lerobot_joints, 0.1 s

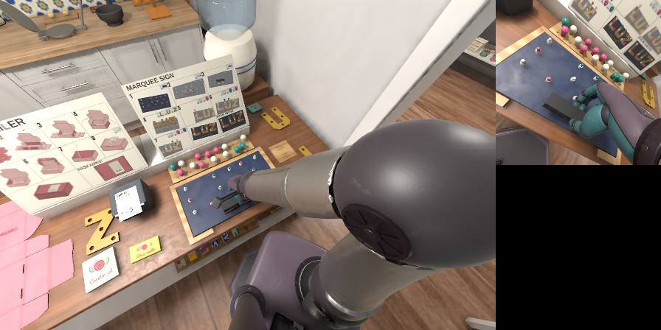R joints -69 18 -5 132 -14 5 23, 206 324 67, -14 -15 -98, 56 80 -20, 23, tips 15 27 124, 23 65 126, 6 65 125, -10 43 56, -22 42 51. Torso joints 688. Base. Camera 1 185 718, 46 23 -86, 44 -90 0
{"j1.pos": -68.6, "j2.pos": 18.0, "j3.pos": -4.9, "j4.pos": 132.3, "j5.pos": -13.8, "j6.pos": 4.6, "j7.pos": 23.4, "grip.pos": 24, "thumb_x.pos": 14.6, "thumb_y.pos": 27.1, "thumb_z.pos": 124.2, "index_x.pos": 22.8, "index_y.pos": 64.7, "index_z.pos": 125.6, "middle_x.pos": 6.3, "middle_y.pos": 64.8, "middle_z.pos": 124.9, "ring_x.pos": -10.0, "ring_y.pos": 43.2, "ring_z.pos": 55.7, "little_x.pos": -21.8, "little_y.pos": 41.6, "little_z.pos": 51.2, "t1.pos": 688.2, "forward.pos": 0.0, "left.pos": 0.0, "turn_left.pos": 0.0}

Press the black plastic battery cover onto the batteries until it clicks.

{"j1.pos": -72.7, "j2.pos": 19.9, "j3.pos": -9.0, "j4.pos": 132.6, "j5.pos": -3.9, "j6.pos": 1.9, "j7.pos": 14.5, "grip.pos": 8, "thumb_x.pos": 19.0, "thumb_y.pos": 64.1, "thumb_z.pos": 108.2, "index_x.pos": 20.6, "index_y.pos": 45.0, "index_z.pos": 118.4, "middle_x.pos": 5.4, "middle_y.pos": 48.3, "middle_z.pos": 117.1, "ring_x.pos": -10.3, "ring_y.pos": 42.6, "ring_z.pos": 55.8, "little_x.pos": -21.4, "little_y.pos": 41.5, "little_z.pos": 51.2, "t1.pos": 688.4, "forward.pos": -0.1, "left.pos": 0.1, "turn_left.pos": 0.0}
